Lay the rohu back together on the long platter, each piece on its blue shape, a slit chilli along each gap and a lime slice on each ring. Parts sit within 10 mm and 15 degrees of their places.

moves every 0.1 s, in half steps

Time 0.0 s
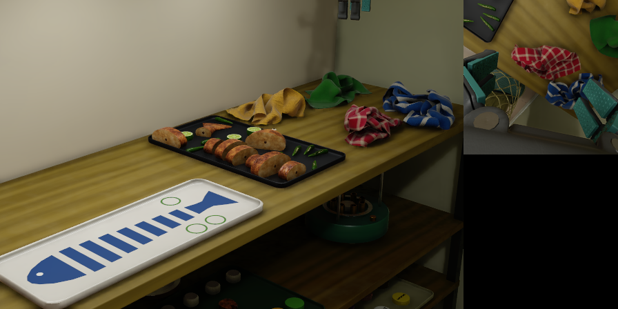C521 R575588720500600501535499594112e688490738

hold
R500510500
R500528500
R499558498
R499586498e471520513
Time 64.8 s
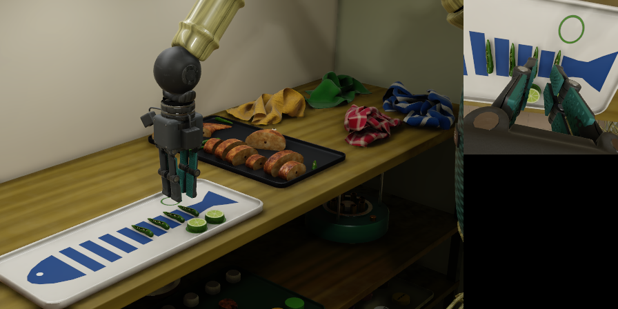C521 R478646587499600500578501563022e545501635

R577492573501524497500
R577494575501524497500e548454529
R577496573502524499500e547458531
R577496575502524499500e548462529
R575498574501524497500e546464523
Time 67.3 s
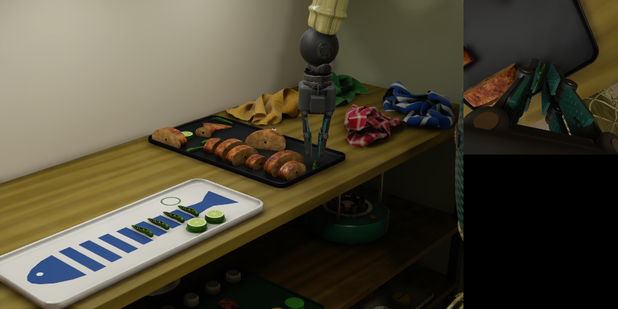C521 R548652658500600500600500498015e582477661

R499538507
R499530498
R500518496
R502510499
hold
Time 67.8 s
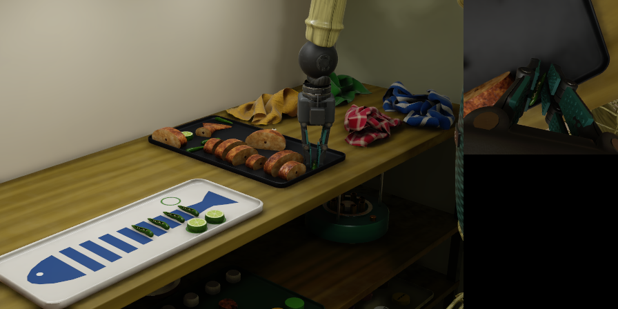C521 R548658659500600500600500500015e573482660

hold
R499500498500500500494
hold
hold
hold
R502498499
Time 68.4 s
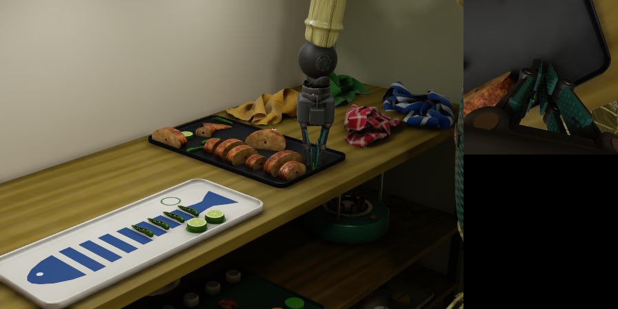C521 R548658659500600500600500500009e573482660

R502484499
R500468500
R500456500e557472518
R498452495e561472519
R479456477500498500500e540478502
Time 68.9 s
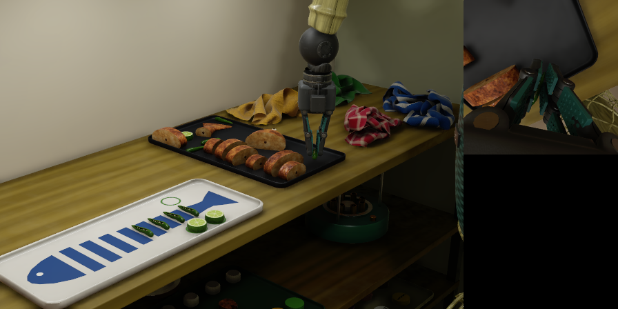C521 R547649658500600500600500500009e584477663

R454464455500494500500
R435476437500488500500
R426484428500484500500
R425490426500482500500e464514479
R423492425498480501500e460518485
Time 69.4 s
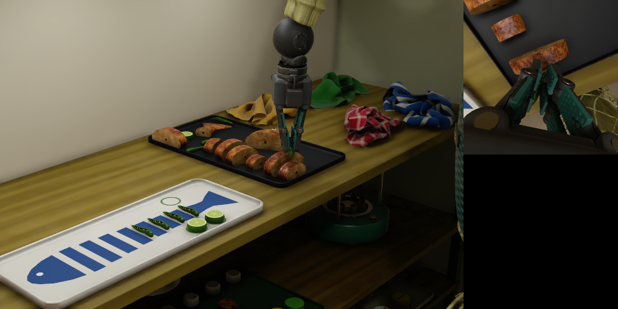C521 R531643642500600501599500511009e581476656

R423494425498480501500e457520482
R423494425498482501500e456522480
R422496423498482501500e455526478
R423498427498480501500e454528477
R423498427500480500500e453530477
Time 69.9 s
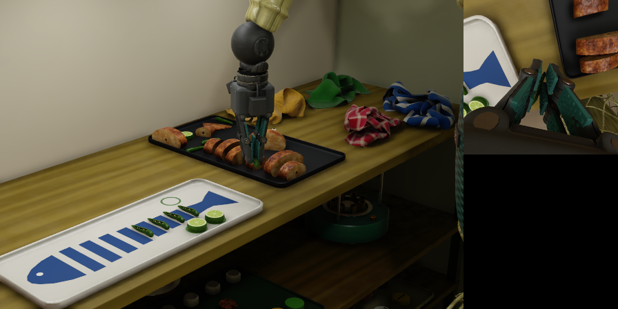C521 R509642621500600500596500529009e568482649

R423500425498480501500e453532477
R423500425499480503500e451534474
R423502425499482503500e451536474
R423502427498482501500e450538472
R423504427500480500500e451542469
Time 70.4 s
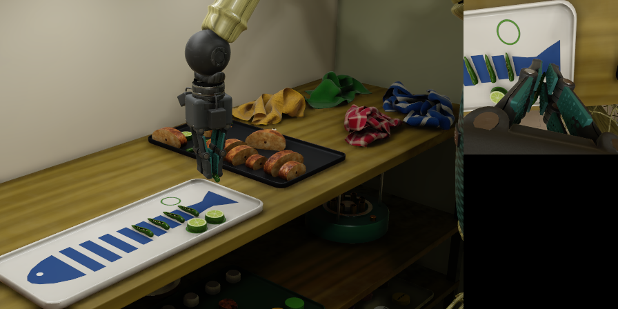C521 R490642603500600500590500544009e555492641

R423506427501480502500e451544469
R425508426499482503500
R423506427498482501500
R423510425498480501500
R423514427499480503500
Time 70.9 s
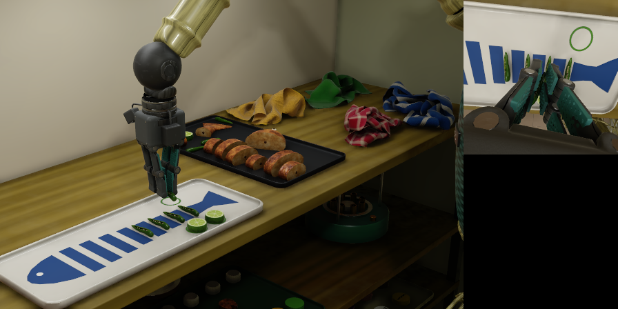C521 R466644580501600500579499562009e541506631

R429516429499482503500e454562461
R437518438499482503500
R447522451501482502500
R466522467500486500500
R483520481498492501500
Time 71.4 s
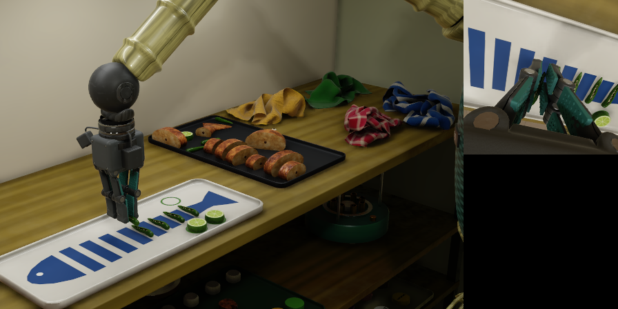C521 R451649565501600500568499574009e530521622

R493512494
hold
hold
hold
R500514500
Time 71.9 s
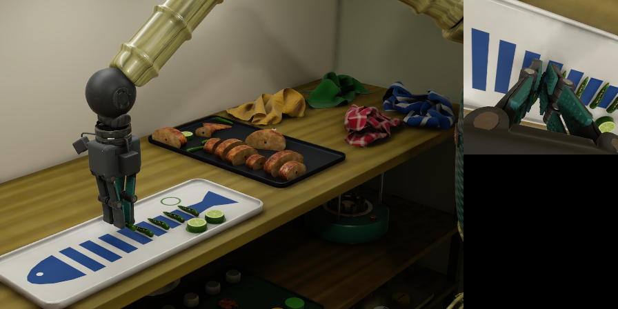C521 R450651564500600500567500575009e530523621

R499526503
R498528501
R500520500
R502510499
R500504500501500502512
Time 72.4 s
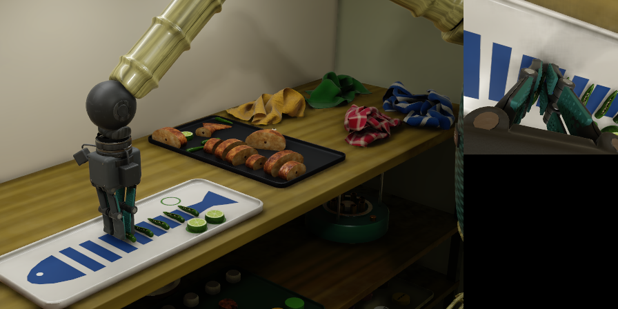C521 R450657564500600500567500575009e528526620

R500502500
hold
hold
R500496500
R500480500e502494510
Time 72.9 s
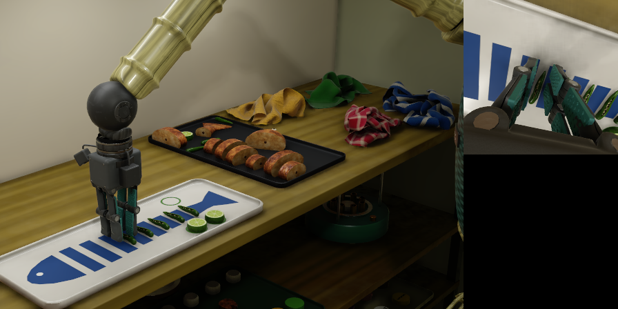C521 R450657564499600500567500575021e528525620

R502464504500498500500
R509462529500494500500
R518470555499490498500
R523478580499482498500
R527484595500472500500e523476586
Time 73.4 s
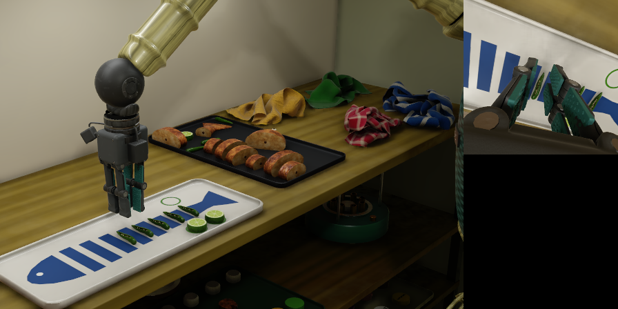C521 R453648575500600500560500580021e533518631

R529488599500468500500e526482596
R530490601500466500500e527488595
R527494600500466500500e528492591
R527494600502466499500e531494589
R529494599502468499500e533498588
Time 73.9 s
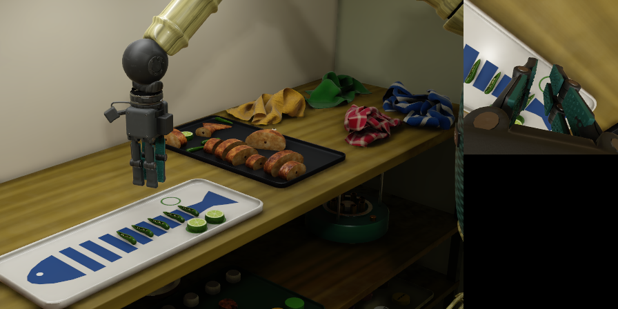C521 R460646600499600499535501594021e541514657

R530496601500468500500
R528498601500466500500
R527498600502466499500e540508585
R528498597502466499500
R527498600500468500500
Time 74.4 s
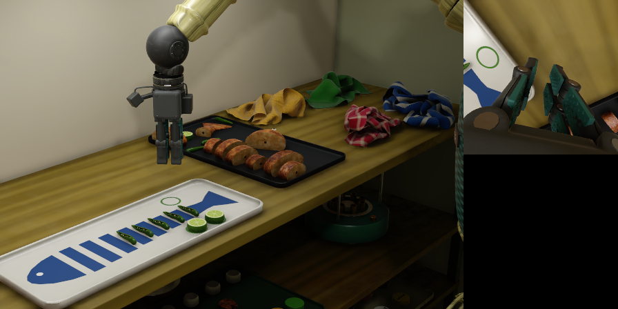C521 R469645631499600500500500600021e552516682

R529498599500468500500e549514581
R529500599502468499500e548520577
R527502600502466499500e552520576
R527500600500466500500e554522572
R527500600500466500500e557522569
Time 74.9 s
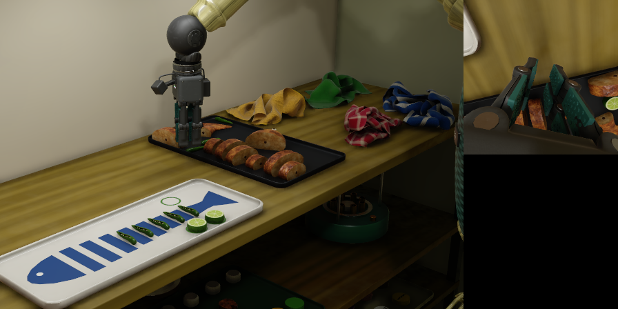C521 R476645659499600499468500595021e567520704

R529500599502468499500e556526565
R528502597502468499500
R527506595502466499500
R524506582500468500500
R520506568500470500500e543528542
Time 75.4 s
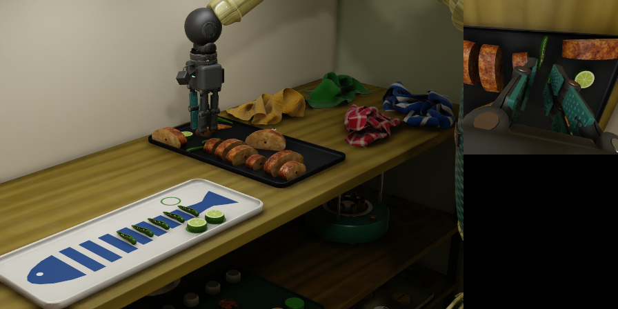C521 R484646685500600499440500580021e582527720

R513506549502478499500e528522529
R509506529502486499500
R505502511
hold
hold
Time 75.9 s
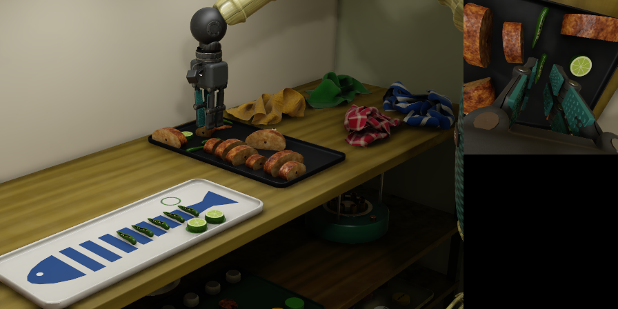C521 R486647693500600500431500572021e587531724

R499500498
hold
hold
hold
R499498498
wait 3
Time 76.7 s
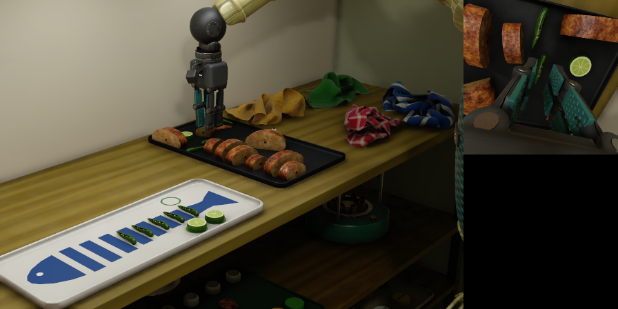C521 R486648693500600500431500573021e587531724

R501514497
R502532499
R500540500
R500536500
R499524498
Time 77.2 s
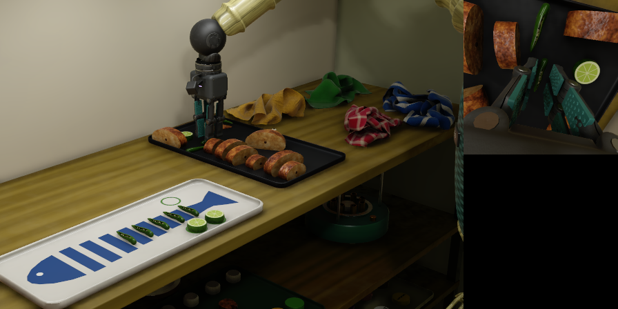C521 R486655693500600500431500573021e584533724

R501514497
R501508497e502510505
R500504500e502508505
hold
hold
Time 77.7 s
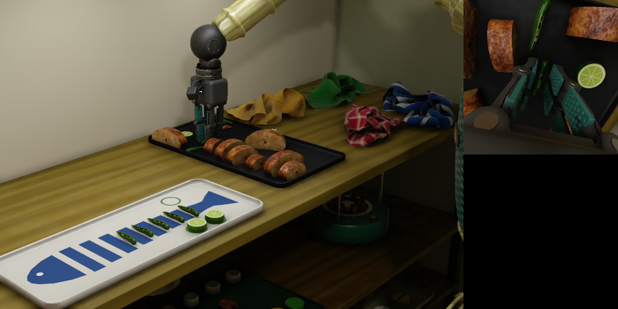C521 R486658693500600500431500572021e583535724

R501500497500500500488
hold
hold
hold
R499494498
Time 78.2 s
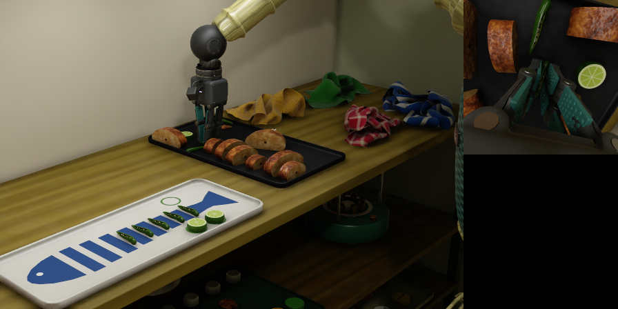C521 R486658693500600500431500572011e583535724

R501470497501500502497
R499448492
R491450460500494500500
R482466425499488498500e470482472
R472480403502478499500e456488465
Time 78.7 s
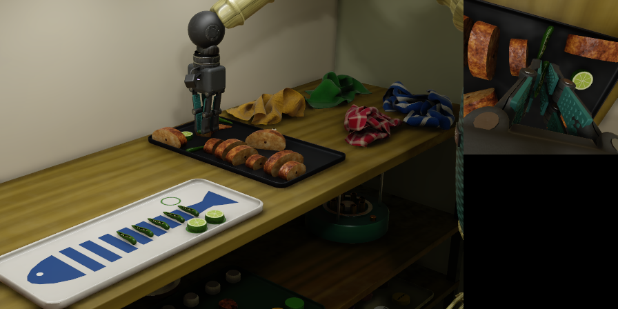C521 R484648685500600500428500569010e582530721

R470488395500470500500
R472490394500464500500
R470492390500462500500e441496452
R470494390500462500500e442502454
R470496395498464501500e443504451
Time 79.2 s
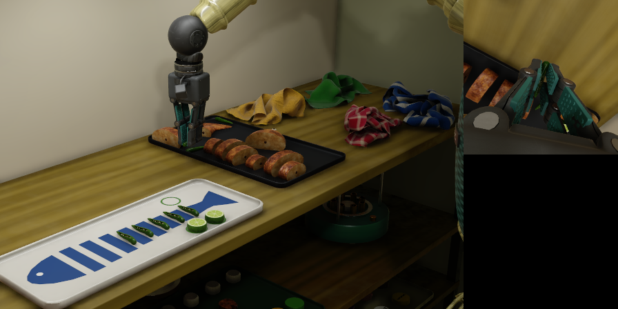C521 R476646655500600501409500542010e566528708

R470496395498464501500e443502447
R470498390498462501500e443504442
R470498390500462500500e443508442
R471498392500464500500e445512441
R471498392498464501500e448512438
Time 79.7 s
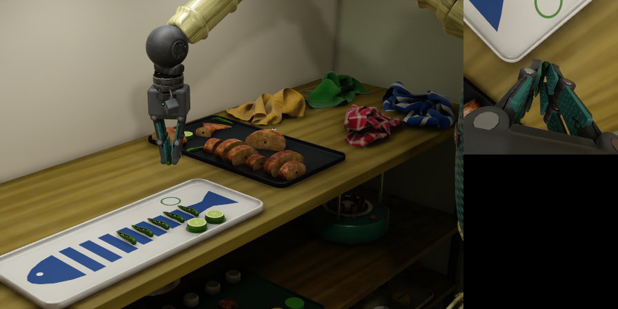C521 R467645625500600501400500508010e550529691

R471500392498462501500e450514437
R469500393499462503500e449518435
R469502393501464502500e450520433
R471502392500464500500e452522427
R472504394498462501500e455524428
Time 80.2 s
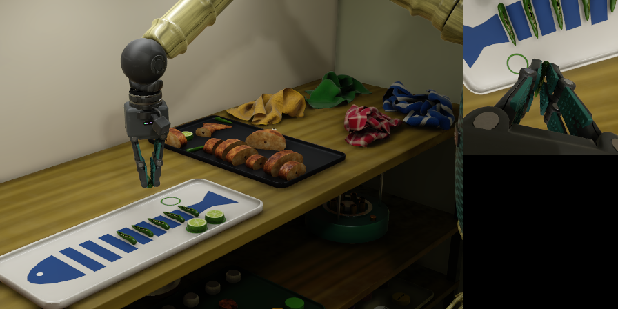C521 R459646595500600501404500472010e536534672

R471504392498462501500e457526425
R470504395498464501500e459530424
R469508393499462503500e460534421
R471510397501462502500e464534420
R476510408500464500500e469536426
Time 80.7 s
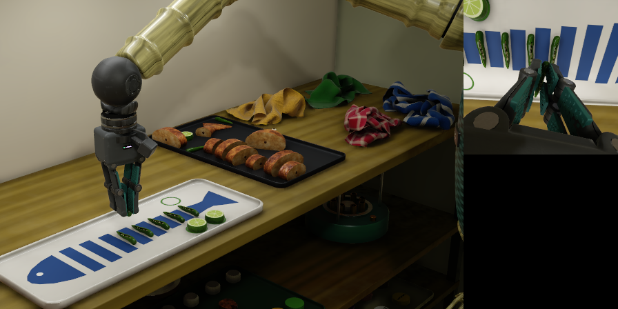C521 R451647566500600500420500440010e524543650

R479512424498468501500e477532438
R484514444499476503500e484526455
R492514467499486503500
R497510484498492501500
hold
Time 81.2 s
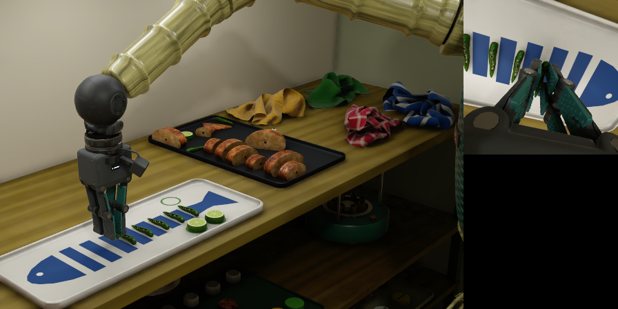C521 R448651552500600500434500425010e520549639

hold
hold
hold
hold
R501500502
hold
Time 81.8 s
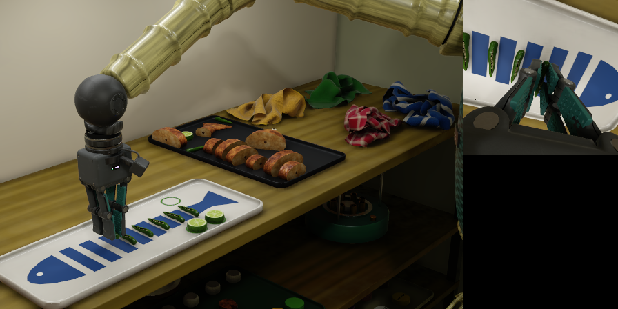C521 R448651553500600500434500425010e520549639

hold
hold
R502514499
R501526497
R501528497
R500520500
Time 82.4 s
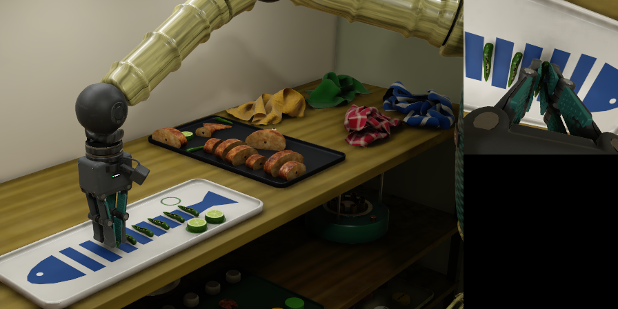C521 R448655552500600500434500425010e520551638

R502512499
R502506499500500500511
R500504500
hold
hold
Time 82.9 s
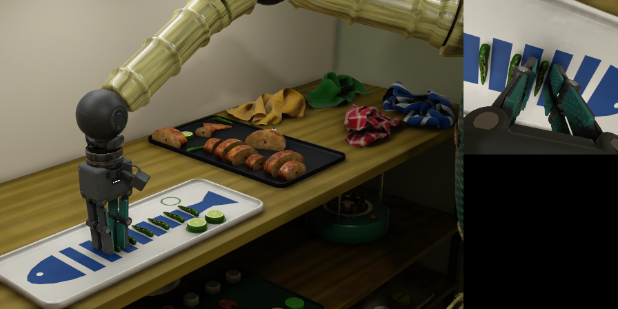C521 R448657552500600500434500425022e519552638

R502496499
R502480499
R502462504500502500500e506482508
R503456527500508500500e512472527
R509460555500518500500e518468549
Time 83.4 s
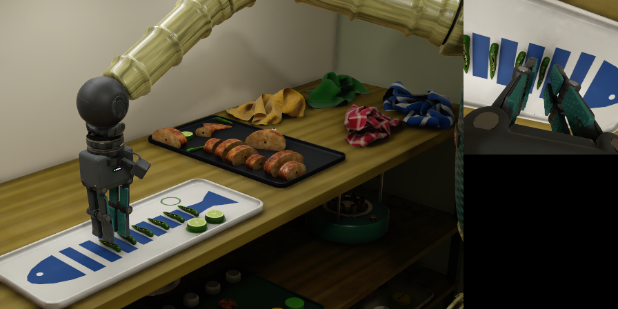C521 R448651555500600500432500427022e521548641

R513468582500528500500e526462567
R516478598502534499528e531462574
R516482605502536499500e533468577
R518488604499538498500e535472578
R517490606499540498500e538474575
